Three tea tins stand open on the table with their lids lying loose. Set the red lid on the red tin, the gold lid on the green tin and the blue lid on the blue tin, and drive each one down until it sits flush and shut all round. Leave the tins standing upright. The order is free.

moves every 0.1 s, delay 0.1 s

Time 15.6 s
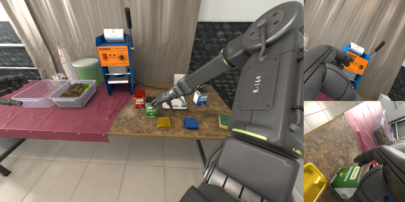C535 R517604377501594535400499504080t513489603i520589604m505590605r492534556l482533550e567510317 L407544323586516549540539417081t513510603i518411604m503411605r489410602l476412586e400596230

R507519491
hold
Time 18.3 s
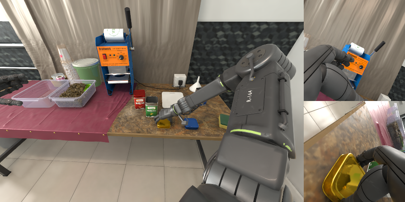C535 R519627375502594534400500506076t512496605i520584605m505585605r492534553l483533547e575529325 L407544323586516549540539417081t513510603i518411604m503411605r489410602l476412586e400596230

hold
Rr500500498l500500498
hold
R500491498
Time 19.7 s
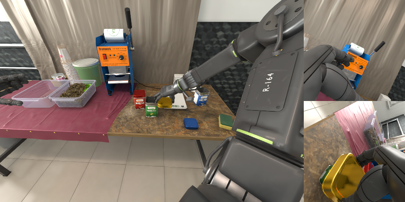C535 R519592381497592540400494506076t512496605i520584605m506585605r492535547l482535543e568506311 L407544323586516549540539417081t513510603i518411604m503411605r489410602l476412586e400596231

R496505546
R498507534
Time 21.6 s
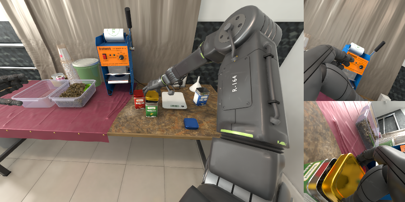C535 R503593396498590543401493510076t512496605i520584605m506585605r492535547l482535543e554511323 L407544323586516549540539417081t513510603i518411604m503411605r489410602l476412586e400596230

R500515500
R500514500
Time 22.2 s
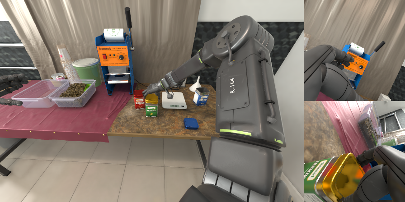C535 R502599397498590543401493510076t514496605i520584605m506584605r491536547l482535543e555515326 L407544323586516549540539417081t513510603i518411604m503411605r489410602l476412586e400596230

R498504500495500496500t501544496
R499505500494500494500
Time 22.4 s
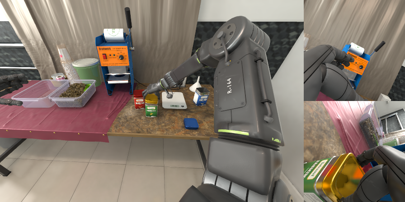C535 R502599398499591542401494509076t514496605i520584605m506584605r491536547l482535543e553515326 L407544323586516549540539417081t513510603i518411604m503411605r489410602l476412586e400596230

R499504499494500495500
R499501499497500497500
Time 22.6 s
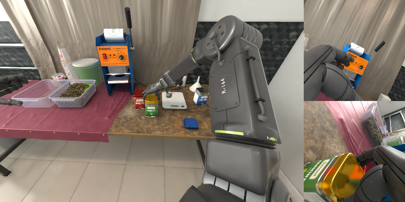C535 R502601398502592538400498510076t514496605i520584605m506584605r491536547l482535543e549515327 L407544323586516549540539417081t513510603i518411604m503411605r489410602l476412586e400596230

R500500498
hold
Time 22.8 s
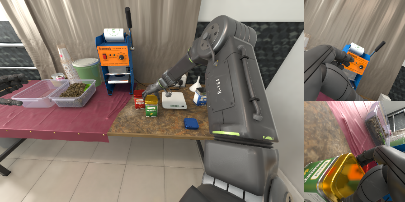C535 R502601398503593536400500510076t514496605i520584605m506584605r491536547l482535543e545514327 L407544323586516549540539417081t513510603i518411604m503411605r489410602l476412586e400596230

hold
hold
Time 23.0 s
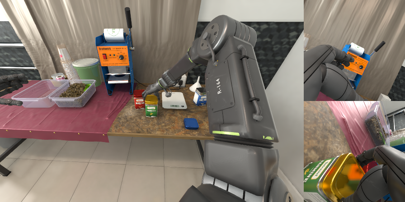C535 R502601398503593536400500510076t514496605i520584605m506584605r491536547l482535543e545514327 L407544323586516549540539417081t513510603i518411604m503411605r489410602l476412586e400596230

R500503499499500499500
R500507499498500498500t500544496
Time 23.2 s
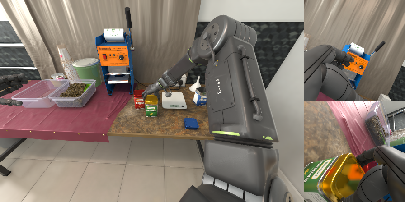C535 R502601398503593536400500510076t514496605i520584605m506584605r491536547l482535543e545514327 L407544323586516549540539417081t513510603i518411604m503411605r489410602l476412586e400596230

R500510499
R500510499
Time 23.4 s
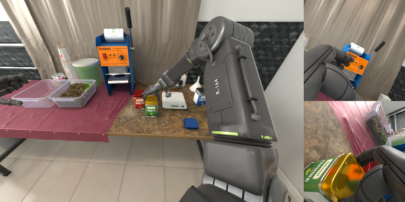C535 R502603398504594535400501510076t513496605i520584605m506585605r491536547l482535543e544515327 L407544323586516549540539417081t513510603i518411604m503411605r489410602l476412586e400596230

R500510499
R501511500
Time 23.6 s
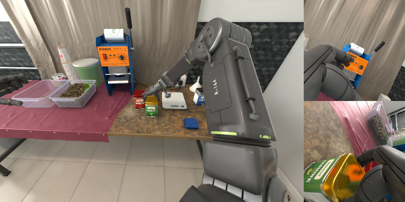C535 R502603398505594535400501510076t511495604i519584605m505584605r491536547l482535543e544515329 L407544323586516549540539417081t513510603i518411604m503411605r489410602l476412586e400596231

R501511500
Rt504545496i500476502
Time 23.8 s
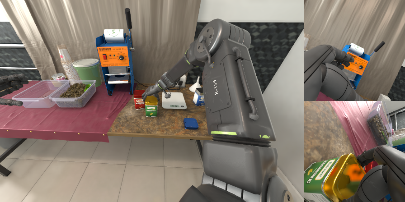C535 R501604398504594535400501510076t510495604i519584605m505584605r491536547l482535543e544516329 L407544323586516549540539417081t513510603i518411604m503411605r489410602l476412586e400596231

R501510501
hold
hold
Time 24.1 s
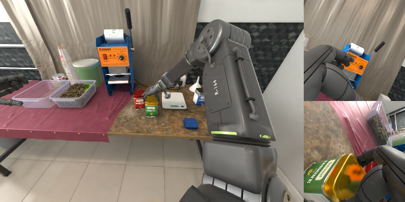C535 R501604398504593535401501510076t509495604i519584605m505584605r491536547l482535543e544516330 L407544324586516549540539417081t513510603i518411604m503411605r489410602l476412586e400596232

R501503501t503535500i500482502m500484500
R501498501t501512502i500494501m500495500
R501497501t500499500i500501500m500501500
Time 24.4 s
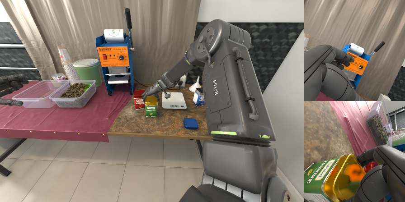C535 R501603398504594535401501510077t510495604i519584605m505584605r491536547l482535543e544516329 L407544324586516549540539417081t513510603i518411604m503411605r489410602l476412586e400596231

Rt499499500i500501500m500501500
Rt499499500i500502500m500502500
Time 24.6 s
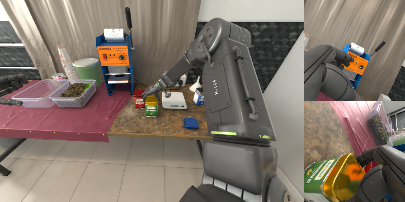C535 R501603398505594535400501510079t510493604i519585605m505585605r491536547l482535543e543515328 L407544323586516549540539417081t513510603i518411604m503411605r489410602l476412586e400596231

Rt499499500i500502500m500502500
Rt500498499i499503499m500504500
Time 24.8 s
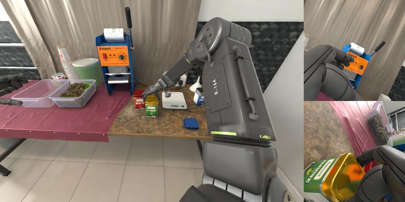C535 R502603398505594534400502510080t509492604i519587605m505587605r491536547l482535543e543515328 L407544323586516549540539417081t513510603i518411604m503411605r489410602l476412586e400596230

Rm500503500
hold
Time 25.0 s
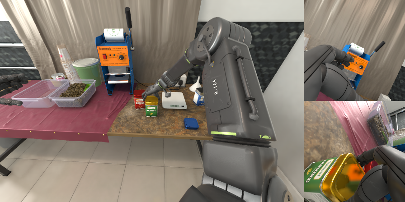C535 R502603398505594535400502510080t509491603i519589604m505589605r491536547l482535543e543515328 L407544323586516549540539417081t513510603i518411604m503411605r489410602l476412586e400596230

Rt501499500i501501500r500500502l500500502
Rt502499500r500499503l501498504
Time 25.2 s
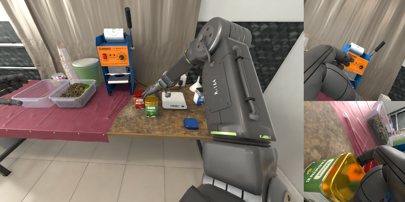C535 R502603398505594534400502510080t510490603i518590604m505590605r491536547l482535543e543515328 L407544323586516549540539417081t513510603i518411604m503411605r489410602l476412586e400596230

R501492498r500498506l500499503
R503476497t502500500i501499500l501499504
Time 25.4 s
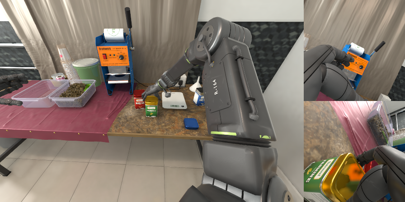C535 R502603398505594534400502510080t511489603i519590604m505590605r491535550l482534546e543515328 L407544323586516549540539417081t513510603i518411604m503411605r489410602l476412586e400596230

R512465493r500500503l500499503e509482485
R530468485500499500500r500500502l501499502
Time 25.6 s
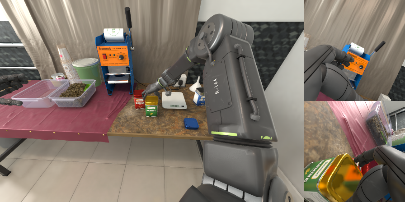C535 R502599397505594535400502510080t512489603i520589604m505590605r491534553l482533548e543513327 L407544323586516549540539417081t513510603i518411604m503411605r489410602l476412586e400596230

R549481478l500500501
R561495473r500500501l500500501
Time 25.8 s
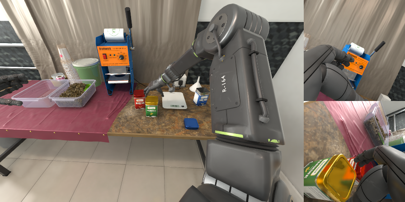C535 R507594395505594535400502509080t512489603i520589604m505590605r491534554l482533549e547510323 L407544323586516549540539417081t513510603i518411604m503411605r489410602l476412586e401596230

R565506472499499500500r500500501
R565515471499499500500
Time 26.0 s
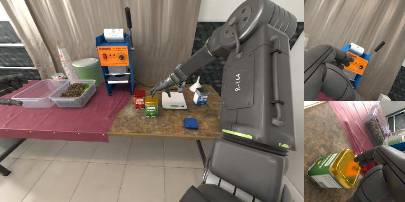C535 R517593391504594535400501509080t512489603i520589604m505590605r491534555l482533550e554508320 L407544323586516549540539417081t513510603i518411604m503411605r489410602l476412586e400596230

R563522471499498501500
R561528471l501500500e542512487
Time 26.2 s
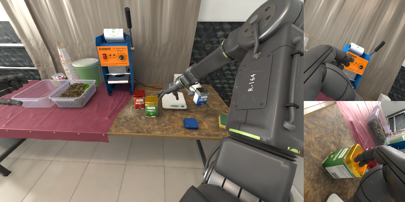C535 R528595387504594535400501508080t512489603i520589604m505590605r491534555l482533550e563508316 L407544323586516549540539417081t513510603i518411604m503411605r489410602l476412586e400596230

R560531472e537514489
R559532473499499500500
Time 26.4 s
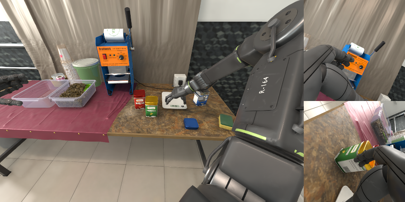C535 R535599383502594535400500507080t512489603i520589604m505590605r491534555l482533550e571510313 L407544323586516549540539417081t513510603i518411604m503411605r489410602l476412586e400596230

R555531474
R548528477499499499500
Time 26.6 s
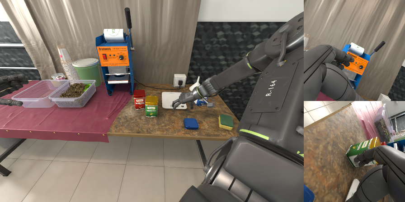C535 R547605378502594534400499507080t512489603i520589604m505590605r491534555l482533550e577512311 L407544323586516549540539417081t513510603i518411604m503411605r489410602l476412586e400596230

R537522482500499499500
R522513489
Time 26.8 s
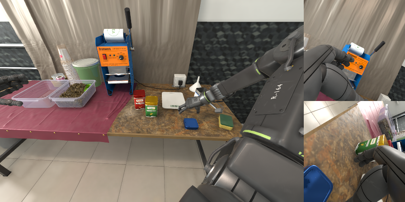C535 R553609375501594534400499506080t512489603i520589604m505590605r491534555l482533550e581515309 L407544323586516549540539417081t513510603i518411604m503411605r489410602l476412586e400596230

R510506494
hold
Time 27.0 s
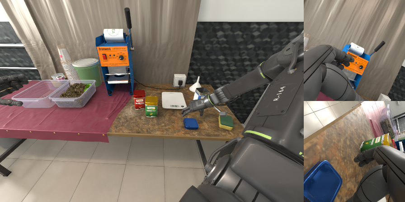C535 R558612373501594534400499506080t512489603i520589604m505590605r491534555l482533550e584516308 L407544323586516549540539417081t513510603i518411604m503411605r489410602l476412586e400596230

hold
hold
hold
